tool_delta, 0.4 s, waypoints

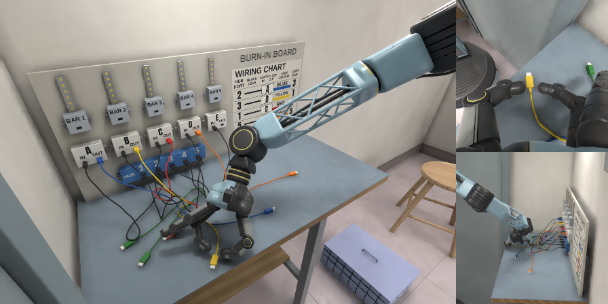R -48 487 346, -33 70 -64, -93 -15 33, 20, tips 0 -23 158, 30 123 159, 0 21 160, -30 125 157. Camera 505, -2 51 86, 100 3 0

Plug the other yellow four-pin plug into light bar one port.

R495498508499500500501t500500500i500502498m500500500r500501500
